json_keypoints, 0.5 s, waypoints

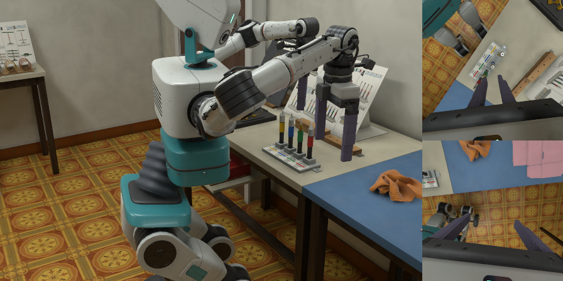R 306 -405 242, 0 0 -100, 0 -100 0, 128. L 423 40 193, -2 1 -100, 50 87 0, 31. Base. Camera -241 -1393 718, 22 90 -39, 97 -24 -2
{"right": {"points": [305.8, -404.8, 362.5, 305.7, -330.6, 242.6, 305.9, -478.6, 242.4]}, "left": {"points": [425.9, 39.2, 312.8, 436.1, 62.4, 192.8, 410.8, 18.3, 192.9]}, "base": [0.0, 0.0, 0.000]}

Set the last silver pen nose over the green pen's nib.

{"right": {"points": [306.8, -403.8, 361.9, 306.7, -329.8, 241.9, 306.9, -477.8, 241.9]}, "left": {"points": [430.2, 143.9, 317.0, 419.3, 170.2, 197.4, 423.7, 116.6, 197.3]}, "base": [-0.5, 0.1, 0.000]}
